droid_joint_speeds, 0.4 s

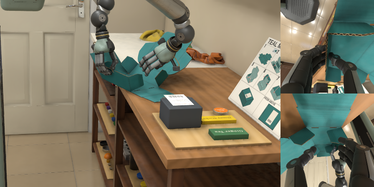R joints 89 24 -126 63 -45 57 -70, 555 -115 990, -38 56 -73, -85 -53 3, 60, tips 0 -40 145, 23 38 147, 0 38 146, -23 39 147. L joints 65 31 -95 117 -65 -34 8, 398 23 935, 16 -25 -95, 93 37 6, 0, tips 0 10 144, 23 -4 145, 0 -5 145, -23 -6 145. Torso joints 886. Base. Camera 72 -1895 1489, 23 92 -32, 97 -22 5

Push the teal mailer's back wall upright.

[-0.53, -0.46, -0.45, -1.31, 0.48, 0.90, 0.15, 0.52, 0.000, 0.000, 0.000, 0.000, 0.000, 0.000, 0.000, 0.000, 0.000, 0.000, 0.000, 0.000, 0.00, 0.16, 0.17, -0.32, 0.06, 0.80, -0.34, 1.00, 0.000, 0.000, 0.000, 0.000, 0.000, 0.000, 0.000, 0.000, 0.000, 0.000, 0.000, 0.000, -0.004, 0.000, 0.000, 0.000]
